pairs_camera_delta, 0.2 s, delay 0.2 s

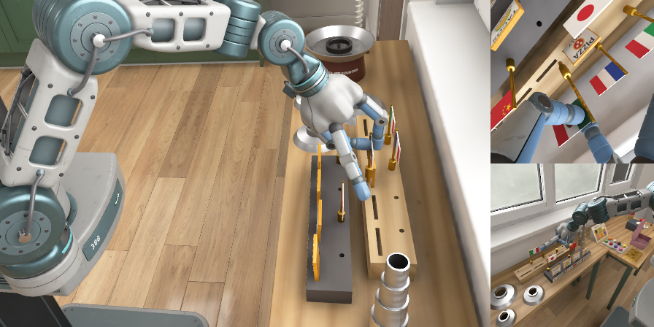R 210 -29 855, 62 61 49, 77 -39 -50, 0, tips 0 6 146, 124 0 137, 0 20 157, -126 0 136. Camera 729, -10 -76 -65

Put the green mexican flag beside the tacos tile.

position x=-44 y=+5 z=+42 rotation rx=-0.1 ry=-0.3 rz=+0.8 thumb thumb_x=+0 thumb_y=+2 thumb_z=-2 index index_x=+2 index_y=+0 index_z=-2 middle middle_x=+0 middle_y=-6 middle_z=-2 ring ring_x=+0 ring_y=+0 ring_z=+0
